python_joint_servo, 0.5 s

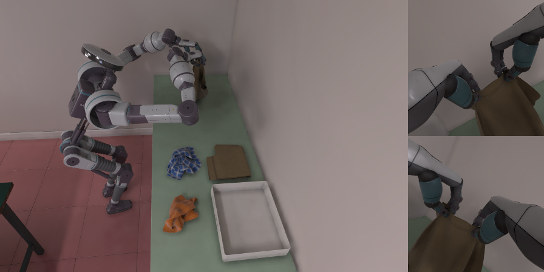R joints 128 32 -71 114 39 -87 75, 785 30 423, 50 13 -86, 86 2 50, 0, tips 22 52 152, 30 69 155, 5 65 153. L joints 112 50 -49 111 61 -64 37, 807 137 422, 41 -29 -86, -81 32 -49, 0, tips 23 -52 151, 29 -71 155, 6 -68 153. Torso joints 346. Base. Camera 30 -1538 1371, 34 64 -69, 91 -42 6
right.servo_j([2.239, 0.556, -1.236, 1.996, 0.677, -1.510, 1.309])
right.gripper.move(0.000)
right.move_thumb(0.022, 0.052, 0.152)
right.move_index(0.030, 0.069, 0.155)
right.move_middle(0.005, 0.065, 0.153)
left.servo_j([1.947, 0.873, -0.862, 1.942, 1.066, -1.109, 0.649])
left.gripper.move(0.000)
left.move_thumb(0.023, -0.052, 0.151)
left.move_index(0.029, -0.071, 0.155)
left.move_middle(0.006, -0.068, 0.153)
torso.move(0.346)
base.move(0.000, 0.000, 0.000)

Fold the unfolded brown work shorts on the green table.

right.servo_j([2.278, 0.633, -1.167, 2.030, 0.744, -1.436, 1.207])
right.move_thumb(0.024, 0.071, 0.144)
right.move_index(0.029, 0.052, 0.148)
right.move_middle(0.006, 0.060, 0.151)
left.servo_j([2.036, 0.823, -0.856, 2.009, 0.961, -1.239, 0.791])
left.move_thumb(0.024, -0.069, 0.144)
left.move_index(0.029, -0.055, 0.148)
left.move_middle(0.007, -0.064, 0.150)
torso.move(0.348)
